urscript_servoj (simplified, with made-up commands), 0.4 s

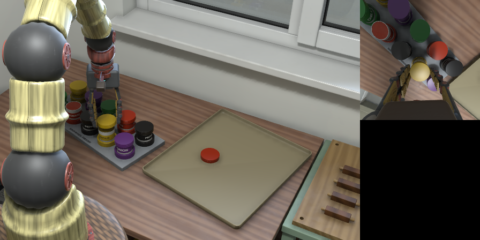R joints -41 24 35 84 0 37 -9, 478 384 109, 0 -1 -100, 77 -64 0, 57. Torso joints 282. Base. Camera -318 -706 1117, 57 56 -60, 71 -70 2
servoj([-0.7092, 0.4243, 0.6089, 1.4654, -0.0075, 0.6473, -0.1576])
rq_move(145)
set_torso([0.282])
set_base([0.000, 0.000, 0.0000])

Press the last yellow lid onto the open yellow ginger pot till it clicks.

servoj([-0.7135, 0.4378, 0.6158, 1.4602, -0.0005, 0.6312, -0.1568])
rq_move(162)
